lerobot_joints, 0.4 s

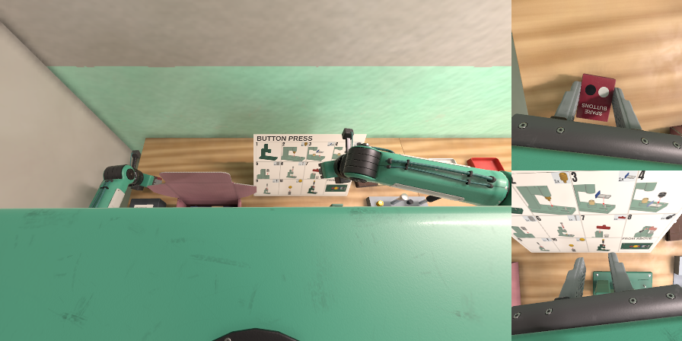R joints 39 61 -79 129 29 -70 66, 425 -245 1050, 36 5 -93, 16 -99 1, 32. L joints -5 30 -3 81 37 -59 -20, 481 448 833, 30 -9 -95, -27 -96 1, 43. Torso joints 927. Base. Camera 116 0 1696, 43 0 -90, 0 -100 0
{"right_j1.pos": 39.0, "right_j2.pos": 60.7, "right_j3.pos": -78.7, "right_j4.pos": 129.2, "right_j5.pos": 29.3, "right_j6.pos": -70.2, "right_j7.pos": 65.8, "right_grip.pos": 29, "left_j1.pos": -4.7, "left_j2.pos": 29.7, "left_j3.pos": -3.3, "left_j4.pos": 81.1, "left_j5.pos": 36.8, "left_j6.pos": -58.5, "left_j7.pos": -19.8, "left_grip.pos": 39, "t1.pos": 926.8, "forward.pos": 0.0, "left.pos": 0.0, "turn_left.pos": 0.0}

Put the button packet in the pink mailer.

{"right_j1.pos": 39.0, "right_j2.pos": 60.8, "right_j3.pos": -78.7, "right_j4.pos": 129.3, "right_j5.pos": 29.3, "right_j6.pos": -70.3, "right_j7.pos": 65.8, "right_grip.pos": 29, "left_j1.pos": -14.7, "left_j2.pos": 33.4, "left_j3.pos": 5.9, "left_j4.pos": 96.1, "left_j5.pos": 44.8, "left_j6.pos": -63.9, "left_j7.pos": -16.3, "left_grip.pos": 36, "t1.pos": 926.2, "forward.pos": 0.1, "left.pos": 0.0, "turn_left.pos": 0.0}
